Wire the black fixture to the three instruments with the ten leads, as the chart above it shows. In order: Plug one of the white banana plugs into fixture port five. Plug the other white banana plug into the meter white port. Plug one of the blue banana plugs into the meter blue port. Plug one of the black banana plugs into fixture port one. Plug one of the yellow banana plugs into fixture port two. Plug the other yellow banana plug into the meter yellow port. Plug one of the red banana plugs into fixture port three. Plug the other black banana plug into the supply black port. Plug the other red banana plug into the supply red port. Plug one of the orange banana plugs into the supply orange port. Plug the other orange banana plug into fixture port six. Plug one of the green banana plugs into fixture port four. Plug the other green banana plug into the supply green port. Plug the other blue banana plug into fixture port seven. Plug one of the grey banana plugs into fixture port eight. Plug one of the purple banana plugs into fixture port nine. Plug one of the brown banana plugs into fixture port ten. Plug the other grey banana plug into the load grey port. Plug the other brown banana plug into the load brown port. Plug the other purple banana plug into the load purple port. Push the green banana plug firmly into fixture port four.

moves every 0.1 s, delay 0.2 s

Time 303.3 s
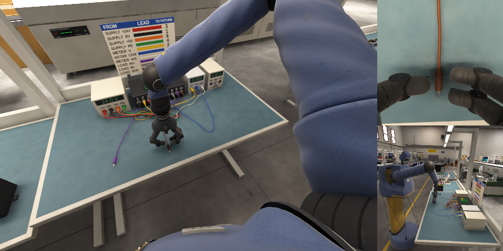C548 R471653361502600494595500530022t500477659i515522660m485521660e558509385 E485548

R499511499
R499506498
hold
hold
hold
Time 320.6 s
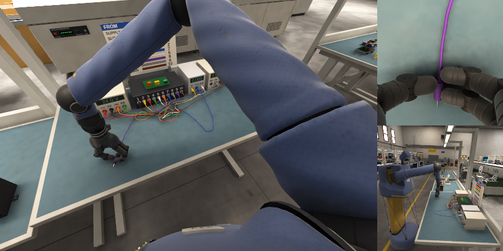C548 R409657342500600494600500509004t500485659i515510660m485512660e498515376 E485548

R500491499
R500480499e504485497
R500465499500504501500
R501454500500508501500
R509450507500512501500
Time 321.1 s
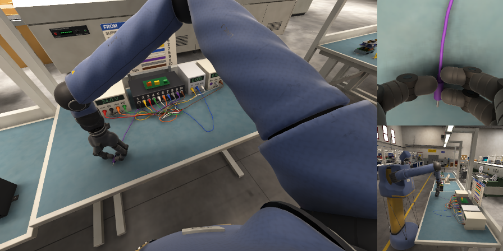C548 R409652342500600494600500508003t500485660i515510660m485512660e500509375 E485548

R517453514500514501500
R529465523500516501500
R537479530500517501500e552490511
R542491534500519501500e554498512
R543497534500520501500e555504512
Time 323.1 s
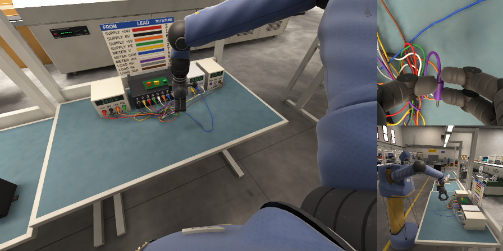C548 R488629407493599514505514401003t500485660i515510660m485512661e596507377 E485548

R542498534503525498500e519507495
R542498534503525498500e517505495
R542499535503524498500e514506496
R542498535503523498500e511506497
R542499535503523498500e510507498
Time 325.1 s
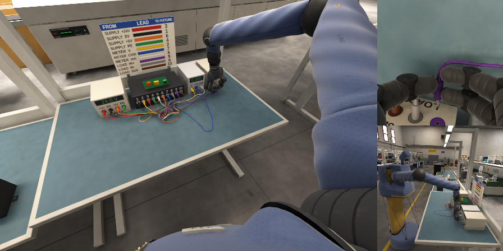C548 R545647470521597516412525460003t500485660i515509660m485512661e597524382 E485548

hold
R497498502500501499500
R493497507499501499500
R491497510498501499500
R492497512499500499500
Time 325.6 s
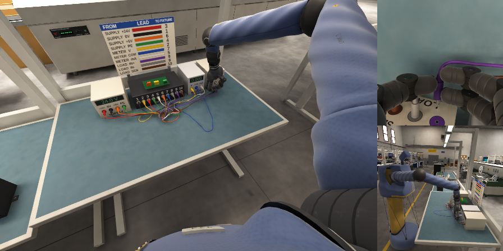C548 R543646472521597515412526460003t500485660i515509660m485512661e594524383 E485548

R494498512
R495498510
R496498508
R495497508
R495498508
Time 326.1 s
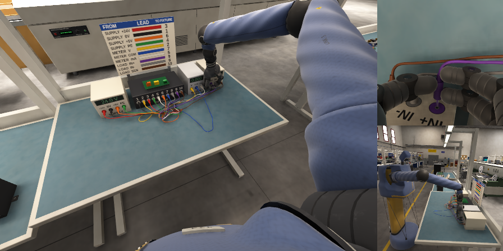C548 R541646477522597514412526460003t500485660i515509660m485512661e587526385 E485548

R495499508
R495499508
R495498510
R495498508
R496499506501500500500
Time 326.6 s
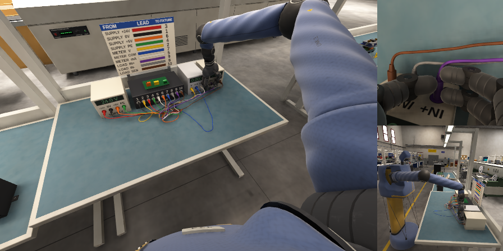C548 R539646481522596514412526460000t500486660i515502656m485513662e582527387 E485548

R497499503
R499499499e497501501
R500499497e497500501
R499499497
hold
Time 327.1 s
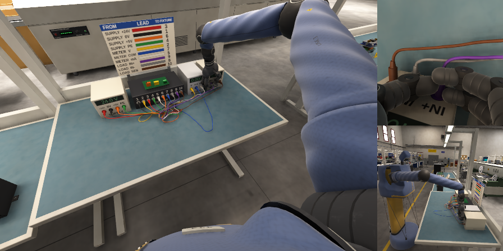C548 R540646481522596515413526459000t500487659i515499655m485514662e583526386 E485548

Rt500519487i500495498m500479488
hold
R500498498500500500500
R500498498
hold
R499498498
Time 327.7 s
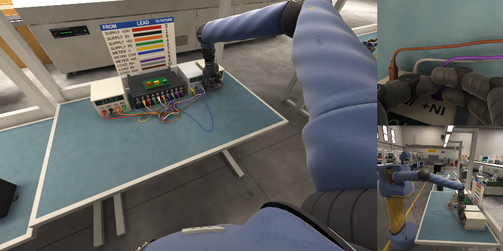C548 R540646481522596516413526459000t500488659i515499656m485514663e584526386 E485548

R499498498500500500500
Rt500519487i500494497m500477487
R500498498
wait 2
Rt500510494i500497498m500487494
Rt500500499i500500499m500499500
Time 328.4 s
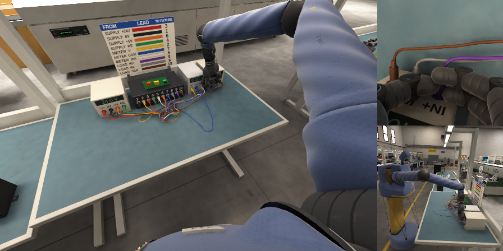C548 R540646481521596516413526458000t500488660i515499656m485514664e584526386 E485548

Rt500498500i500502500m500501500
Rt500496500i500503500m500503500
Rt500496500i500504500m500505500
Rt500493500i500513502m500508499
Rt500487500i500520503m500515497
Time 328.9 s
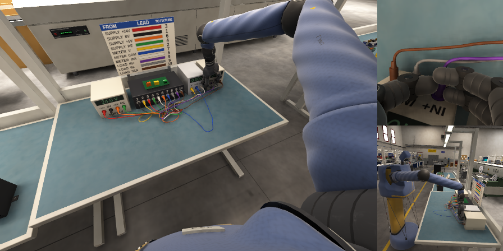C548 R540646481521596516413526459002t500484660i515502656m485516663e584526386 E485548

Rt500480500i500524503m500523497
Rt500481506i500531514m500533510
R499498499t500483512i500521512m500522512
Ri500511509m500509511
Rt500491508i500507505m500507507
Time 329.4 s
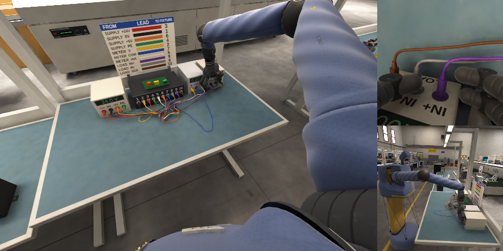C548 R540645481521596516413526459055t500464666i515538670m485543671e584526386 E485548

Rt500488505m500509506
Rt500491503m500510505
Rt500492501
Rt500493499m500509501
R498500498499501500500t500499500
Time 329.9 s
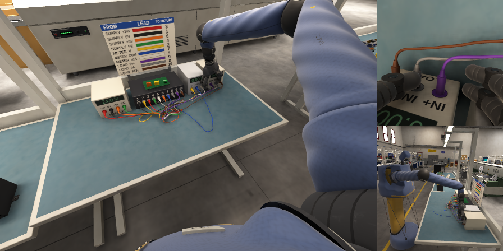C548 R540645482522596516413526459066t500456671i515544674m485546679e584526386 E485548

R495492494499502499500m500505499
R494481490
R494468487t500500501m500505498
R501462483500500501500t500500501m500505498
R513462478498500503500m500495496
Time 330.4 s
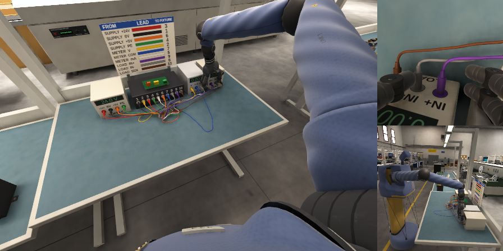C548 R539639478522596515412526460069t500455671i515544674m485550678e585522384 E485548

R526469474496500504500m500493497e535483485
R535477472495500506500m500494497e538478481
R539483471494500507500m500497499e542483478
R540484471493500508500
R539484471494500508500
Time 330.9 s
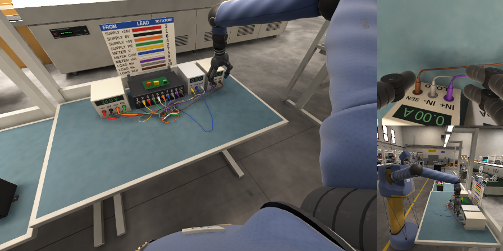C548 R554624464512599508410515458066t500455672i515544674m485544674e605510375 E485548

R538484472494500507500
R535485473495500506500
R529488477496500504500
R522490483497500503500e518500488
R514493488
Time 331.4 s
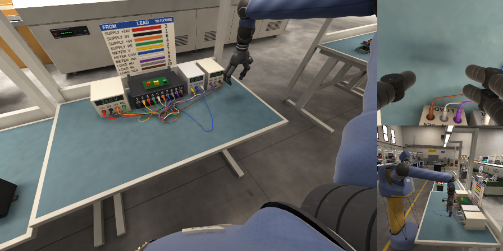C548 R572617451501600501410502457066t500455672i515544674m485544674e628511362 E485548

R507495493
hold
hold
R499499499499500500500
hold
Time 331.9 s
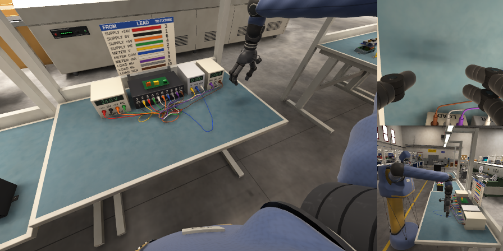C548 R575616449500600499410500457066t500455672i515544674m485544674e632510359 E485548

hold
Rt500505502i500498502m500498502
Rt500524507i500491507m500491508
Rt500549506i500482513m500480513
Rt500569495i500475512m500473512
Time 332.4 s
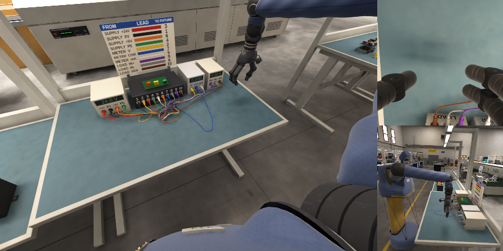C548 R575616449500600499410500457050t500468677i515540679m485540679e632510359 E485548

Rt500571479i500478508m500476507
Ri500481502m500485502
Rt500525485m500490500
Rt500520487i500484498m500490499
Rt500517488i500486499m500490500
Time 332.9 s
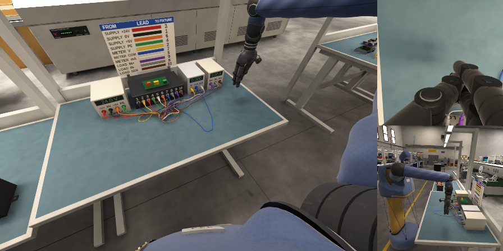C548 R575616449500600499410500457000t500524675i515529691m485529691e632510359 E485548

R496498498
R489498497t500517487m500490499
R477498495t500519485m500489499
R465499493i500488499m500489499
R455499491t500521483i500488498m500491499e480500514
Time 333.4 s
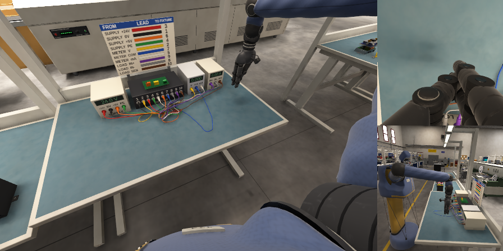C548 R568616448500600499410500457000t500521676i515528692m485529692e630510360 E485548

R450500490i500487498m500487498e477498515
R448501490501501500500t500521483m500486498e475500516
R448503490t500523481e473501516
R448504490t500524480i500490499m500489499e472502516
R447504490t500528477i500491499m500490499e470502517
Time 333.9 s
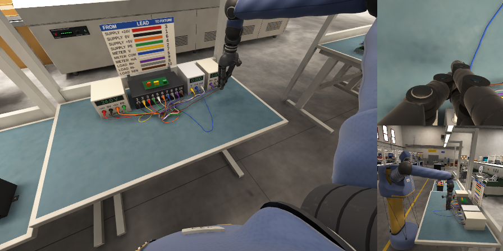C548 R542618443501600499409501458000t500518677i515525691m485525691e618508368 E485548

R447505490t500526478m500491499e469503517
R448505490t500523481i500491499e468504516
R448504490t500524479i500491499m500490499e468505515
R448504490500501501500t500523479i500492499m500491499e466505515
R448504490e465505514
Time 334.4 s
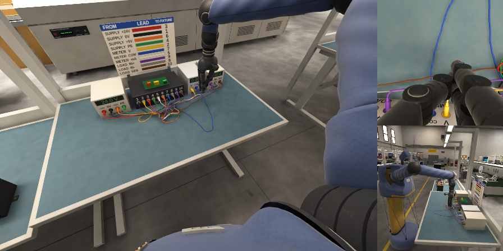C548 R514621439501600499409501458000t500519675i515526692m485526692e601508376 E485548

R447505490t500524478e460497511
R448505490t500523479e456491509
R448503490t500523480e457496509
R448504490501500501500t500523480e459503509
R448506490e459508509
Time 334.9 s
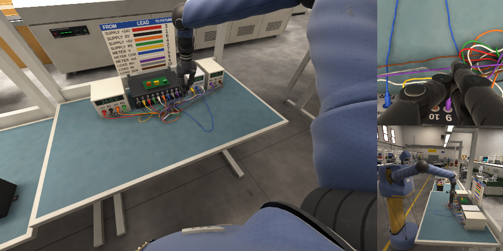C548 R489624435501600499409500459000t500518674i515525691m485525691e579506382 E485548

R448505491e458509509
R448506491501501500500e457510508
R454510491m500492499e461512506
R463515492e468514505
R475515494
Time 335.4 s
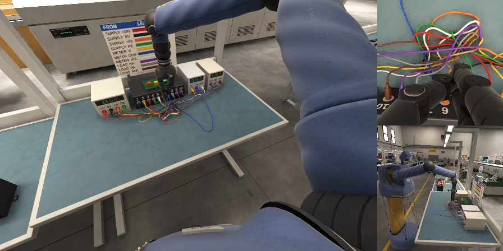C548 R461629430501600500408501460000t500518674i515525691m485525691e557509385 E485548

R487513496
R496509498
R499503499
hold
hold
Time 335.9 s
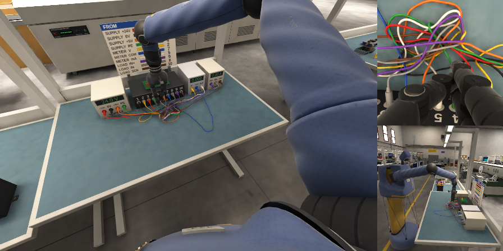C548 R456635429501600500408501460000t500518674i515525691m485525691e550513387 E485548

hold
R500500499t500523481
R500502499t500524480
R500504499t500523481
R500504499t500524480
R500504498t500523481
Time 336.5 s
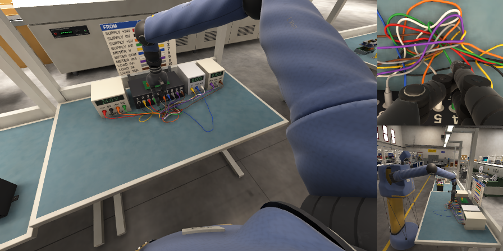C548 R456636429500600500408500460000t500518674i515525691m485525691e550514387 E485548

R499503498500499501500t500524480
R499503499t500523481
R500503499t500524480
R499504499t500523481
R499504499t500525481i500491499m500490499
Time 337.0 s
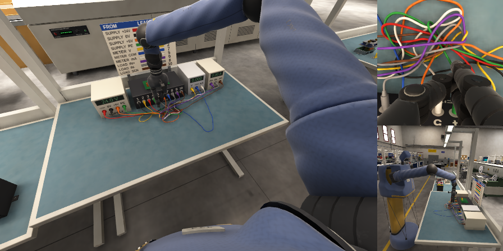C548 R456639429500600500409500459000t500518674i515525691m485525691e551516387 E485548

R499504498t500525482m500488498
R500504498t500526482i500490499m500485498
Rt500525483i500489498m500483497
R499497499t500528480i500488498m500481496
R499496499m500477495
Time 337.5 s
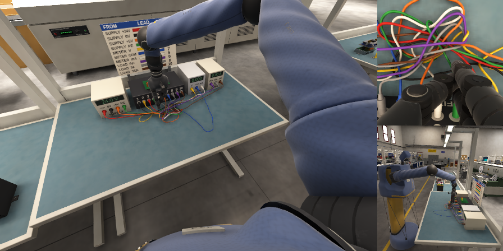C548 R456641429499600500409499459000t500521675i515527692m485526692e551518388 E485548

Rt500524483i500490499
Rt500522485i500490499m500478495
Rt500523484
Rt500522485i500484498m500475494
Rt500522486i500483497m500472493
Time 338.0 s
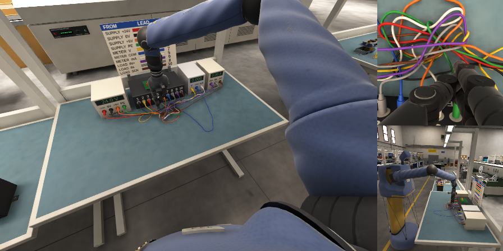C548 R456641429500600500409500459000t500522675i515529692m485526691e551517388 E485548

R498499499t500521486m500471492
R496500499t500520487i500483497m500470492
R495501500t500519488m500469492
R494501501t500520487m500468491
R495500502t500519488m500466491
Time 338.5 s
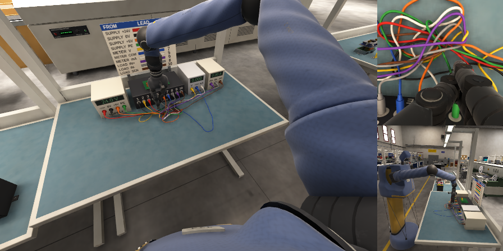C548 R455641429500600500409500459000t500522676i515529692m485523690e550518388 E485548

R495499503
R496499504m500465490
R496498505t500520487m500463489
R496497506m500462489
R495497506m500461488
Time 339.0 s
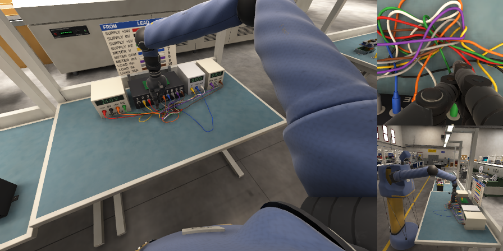C548 R454642431500600499409500459000t500522676i515528692m485522691e547519388 E485548

R495497506m500460487
R495497507m500457486
R495497508m500456485
R495497509m500455484
R499499499500500500500m500454483
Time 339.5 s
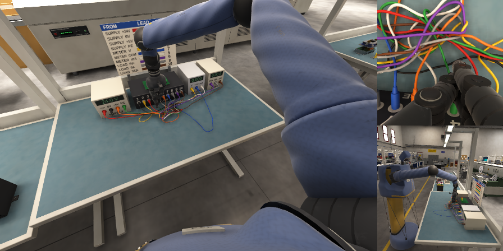C548 R453642433501600499409500458000t500521677i515527691m485521691e544519389 E485548

R499497498501501501500m500453483
Rm500452482
R498497501t500522486m500451481
Rm500450480
Rm500449479
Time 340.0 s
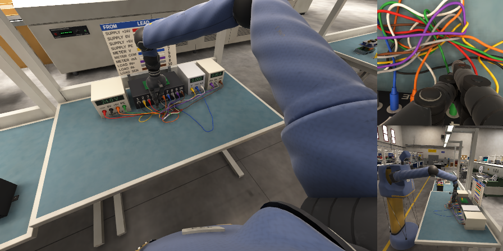C548 R453642432500600498410500457000t500520677i515527691m485520690e545519388 E485548

Rt500521487
R501495496502502501500m500449479
R504494489m500449479
R505482487t500522486
R505467487t500521487m500453482
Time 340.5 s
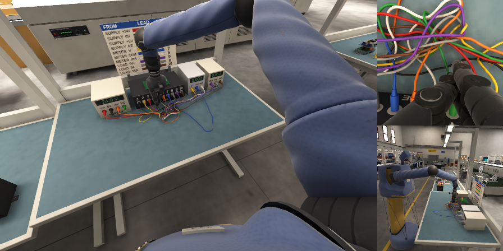C548 R454642430500600500409500459000t500520677i515527691m485519690e549519388 E485548

R508457485t500522486m500482496e513475493
R512454481t500521487m500490498
R518459474t500521486m500492499e524471490
R526468468t500520486i500485498m500494499e528466486
R530474464t500520485i500485498m500488498e531470486
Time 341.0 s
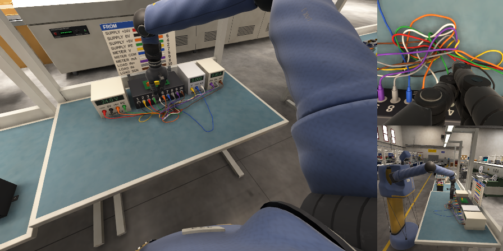C548 R460622421499600501409499459000t500521676i515527691m485524691e559505384 E485548

R530476462t500519485i500486498m500491499e535480488
R527479466t500520484m500488498e533488490
R523482471t500521483i500487498e527492491
R516486478m500491499e519494493
R511491485t500522482i500488499m500494499
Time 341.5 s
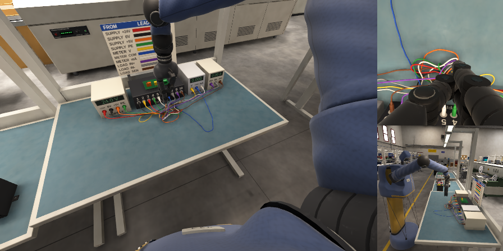C548 R475609403499600501409499459000t500520676i515527691m485524691e576493377 E485548

R505495492t500524479i500489499m500493499
Rt500526477m500489499
R500499498t500523479m500490499
Rt500526476i500491499
Rt500521480i500490499m500491499
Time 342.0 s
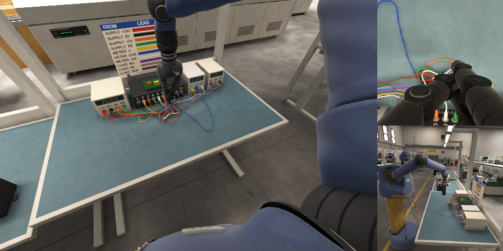C548 R478608400499600500409500459000t500521675i515526692m485526692e580492375 E485548

Rt500524477
hold
Rt500524477
Rt500523478i500491499
Rt500524477
Rt500523478
Rt500524478
Rt500518484i500497500m500497500
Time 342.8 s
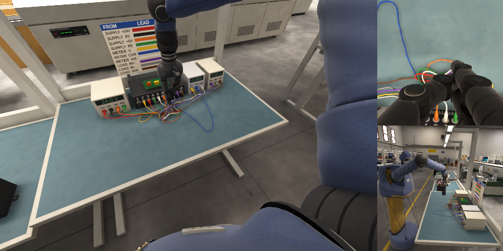C548 R478608400500600500409500459000t500519673i515525691m485524691e580492375 E485548

Rt500503493i500511500m500512500
Rt500463508i500540497m500540497
Rt500423509i500562490m500561491
Rt500401503i500559487m500559487
Rt500429496i500537489m500538489
Rt500459491i500519493m500519493
Rt500481494i500515493m500515493
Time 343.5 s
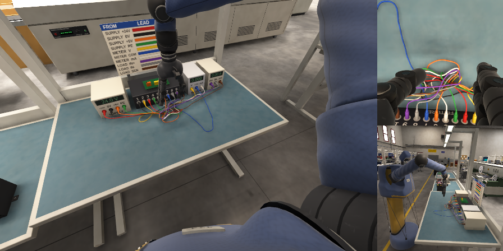C548 R478608400500600500409500459120t500435682i515578685m485578685e580492375 E485548

Rt500491497i500513493
Rm500509495
Ri500507496
Rt500500501m500507497
hold
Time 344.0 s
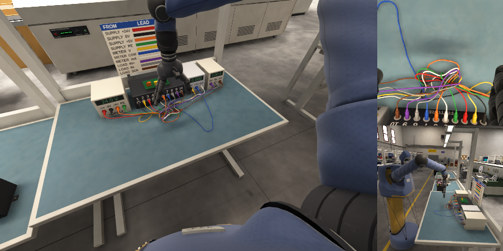C548 R478608400500600500409500459152t500407675i515590680m485589680e580492375 E485548

hold
Rt500501501i500506496m500503497
Ri500506496m500502498
Ri500506496m500502498
Ri500506496m500504497
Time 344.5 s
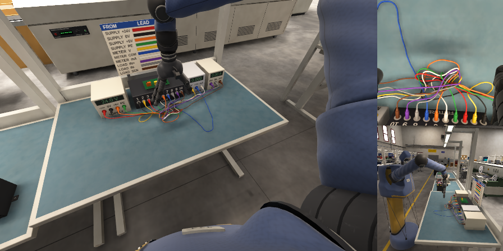C548 R478608400500600500409500459152t500408676i515590680m485593679e580492375 E485548

Ri500506496m500506496
Ri500506496m500506496
Ri500506496m500506496
Ri500506496m500506496
Ri500506496m500506496
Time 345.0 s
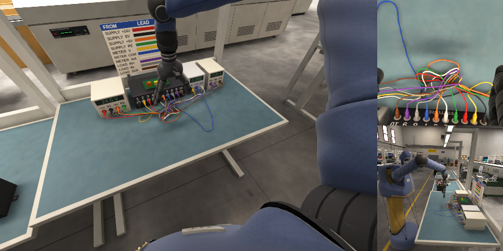C548 R478608400500600500409500459152t500408676i515590680m485589681e580492375 E485548

Ri500506496m500506496
Ri500506496m500506496
Ri500506496m500507496
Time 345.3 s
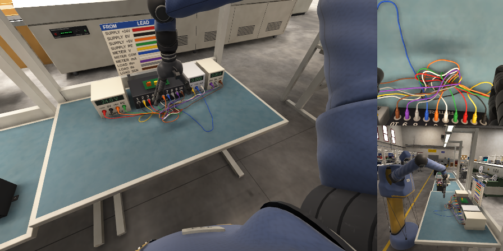C548 R478608400500600500409500459152t500408676i515589680m485589681e580492375 E485548

Ri500506496
Ri500506496
Ri500507496
Rm500506496
Rm500506496
Rm500506496
Rm500506496
Rm500507496
done
